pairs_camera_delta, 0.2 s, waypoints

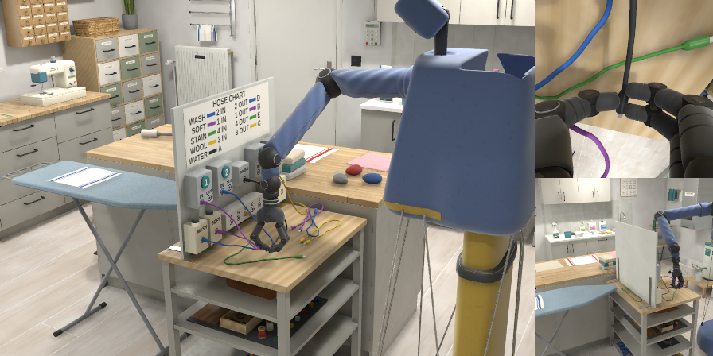R 11 280 2553, -1 98 18, 96 6 -27, 6, tips 0 -17 158, 15 11 160, -15 12 160. Base. Camera 1134, -2 -95 -32

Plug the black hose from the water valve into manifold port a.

position x=+23 y=-30 z=-2 rotation rx=-0.3 ry=+11.8 rz=+4.1 grip=-6 thumb thumb_x=+0 thumb_y=+9 thumb_z=-5 index index_x=+0 index_y=-8 index_z=-4 middle middle_x=+0 middle_y=-7 middle_z=-3 | base forward=+0 left=+0 turn_left=+0.0
